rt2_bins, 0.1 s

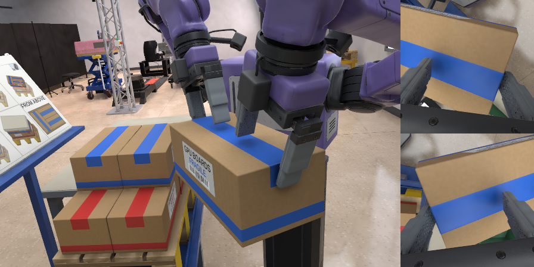R 462 55 406, 19 30 -94, 49 80 35, 94. L 554 205 406, -19 -30 -93, 49 79 -36, 94. Base. Camera 907 368 565, -75 -57 -32, -58 81 -9

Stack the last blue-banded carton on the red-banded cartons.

0 128 128 128 128 128 128 0 128 128 128 128 128 128 0 128 128 128
